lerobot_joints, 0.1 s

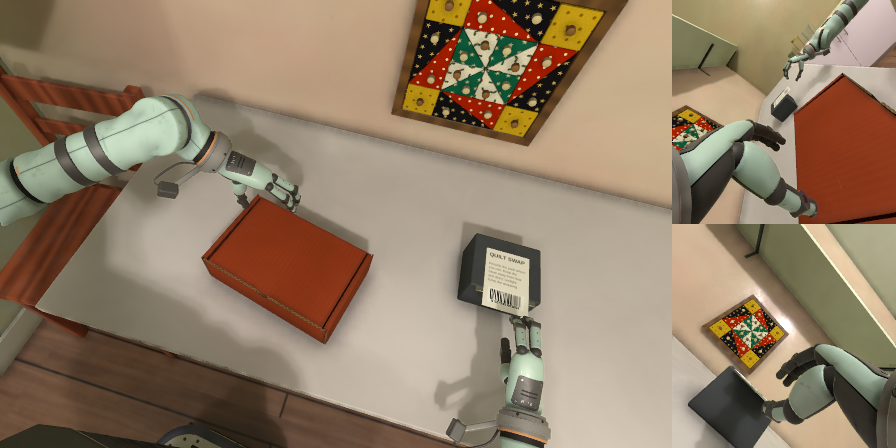R joints 1 42 4 92 -5 13 41, 539 -435 94, 86 10 -50, 50 5 87, 31, tips 13 17 105, 18 61 105, 3 61 105. L joints 63 29 -41 74 102 -70 -19, 577 5 125, 10 -19 -98, -23 95 -21, 75, tips 12 5 104, 18 -83 105, 3 -83 105. Torso joints 261. Base. Camera 262 -218 659, 52 16 -84, 39 -92 6
{"right_j1.pos": 1.3, "right_j2.pos": 41.9, "right_j3.pos": 4.0, "right_j4.pos": 91.7, "right_j5.pos": -5.4, "right_j6.pos": 12.8, "right_j7.pos": 41.4, "right_grip.pos": 39, "right_thumb_x.pos": 13.0, "right_thumb_y.pos": 16.8, "right_thumb_z.pos": 104.6, "right_index_x.pos": 18.2, "right_index_y.pos": 60.6, "right_index_z.pos": 105.0, "right_middle_x.pos": 3.4, "right_middle_y.pos": 60.7, "right_middle_z.pos": 105.0, "left_j1.pos": 63.1, "left_j2.pos": 28.8, "left_j3.pos": -40.6, "left_j4.pos": 74.1, "left_j5.pos": 102.0, "left_j6.pos": -70.0, "left_j7.pos": -18.5, "left_grip.pos": 93, "left_thumb_x.pos": 12.5, "left_thumb_y.pos": 4.9, "left_thumb_z.pos": 104.1, "left_index_x.pos": 17.6, "left_index_y.pos": -82.8, "left_index_z.pos": 104.9, "left_middle_x.pos": 3.2, "left_middle_y.pos": -83.1, "left_middle_z.pos": 105.3, "t1.pos": 260.6, "forward.pos": 0.0, "left.pos": 0.0, "turn_left.pos": 0.0}

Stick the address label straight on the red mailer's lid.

{"right_j1.pos": 3.8, "right_j2.pos": 40.0, "right_j3.pos": 2.9, "right_j4.pos": 87.5, "right_j5.pos": -6.6, "right_j6.pos": 15.1, "right_j7.pos": 39.5, "right_grip.pos": 38, "right_thumb_x.pos": 12.9, "right_thumb_y.pos": 16.8, "right_thumb_z.pos": 104.4, "right_index_x.pos": 18.2, "right_index_y.pos": 60.6, "right_index_z.pos": 105.0, "right_middle_x.pos": 3.4, "right_middle_y.pos": 60.7, "right_middle_z.pos": 105.0, "left_j1.pos": 63.1, "left_j2.pos": 28.8, "left_j3.pos": -40.4, "left_j4.pos": 74.0, "left_j5.pos": 102.4, "left_j6.pos": -70.3, "left_j7.pos": -19.2, "left_grip.pos": 93, "left_thumb_x.pos": 12.0, "left_thumb_y.pos": 5.3, "left_thumb_z.pos": 104.1, "left_index_x.pos": 17.6, "left_index_y.pos": -83.4, "left_index_z.pos": 105.2, "left_middle_x.pos": 3.2, "left_middle_y.pos": -82.9, "left_middle_z.pos": 105.3, "t1.pos": 260.7, "forward.pos": -0.1, "left.pos": 0.1, "turn_left.pos": 0.0}
